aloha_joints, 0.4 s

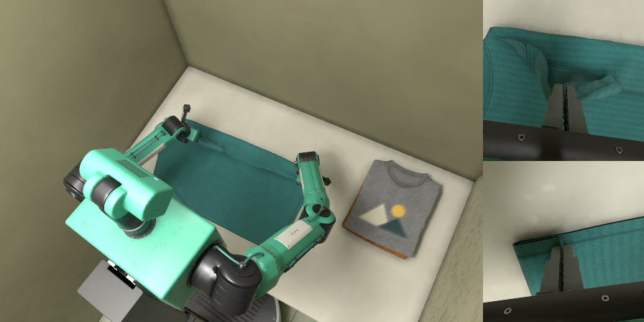R joints 50 8 -90 41 -115 57 -55, 626 -99 29, 1 1 -100, -100 -9 -1, 2. L joints -3 30 -10 96 22 -66 20, 521 391 130, 39 4 -92, 11 -99 0, 3. Torso joints 923. Base. Camera 6 -495 1792, 28 35 -89, 58 -80 -13
[-0.048, 0.532, -0.182, 1.683, 0.376, -1.143, 0.354, 0.03, 0.870, 0.140, -1.568, 0.713, -2.002, 0.988, -0.960, 0.02, 0.923, 0.000, 0.000, 0.000]

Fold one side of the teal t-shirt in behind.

[-0.185, 0.502, -0.156, 1.701, 0.266, -0.922, 0.385, 0.00, 0.869, 0.138, -1.568, 0.709, -2.002, 0.986, -0.963, 0.00, 0.923, 0.000, 0.000, 0.000]
